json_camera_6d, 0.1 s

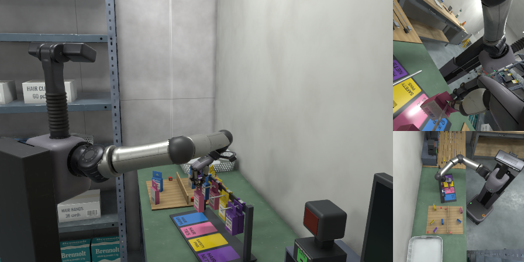R 10 206 1243, -8 97 23, -91 3 -42, 0, tips 13 33 104, 20 44 105, 5 44 105, -8 36 48. Base. Camera 721, 1 -97 -26
{"arm": {"position": [0.010, 0.206, 1.243], "rotation": [0.409, 0.243, -0.879, -0.909, 0.028, -0.415], "gripper": 0.000, "thumb": [0.013, 0.033, 0.104], "index": [0.020, 0.044, 0.105], "middle": [0.005, 0.044, 0.105], "ring": [-0.008, 0.036, 0.048]}, "base": [0.000, 0.000, 0.000]}

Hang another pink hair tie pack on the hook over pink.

{"arm": {"position": [0.032, 0.203, 1.252], "rotation": [0.411, 0.242, -0.879, -0.908, 0.025, -0.418], "gripper": 0.000, "thumb": [0.013, 0.040, 0.102], "index": [0.019, 0.041, 0.104], "middle": [0.005, 0.041, 0.104], "ring": [-0.008, 0.036, 0.048]}, "base": [0.000, 0.000, 0.000]}
